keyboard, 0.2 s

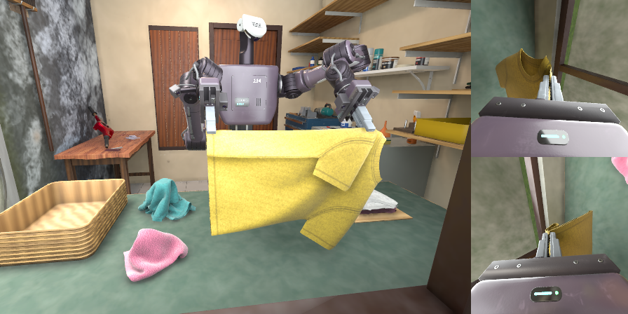R -55 89 544, 11 65 -76, -8 76 64, 3. L 332 90 598, 10 65 -75, 8 -76 -64, 4. Base. Camera 453, 0 27 96, 100 0 0

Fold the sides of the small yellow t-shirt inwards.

R> r3 s1 x3 L> r4 s2 x3
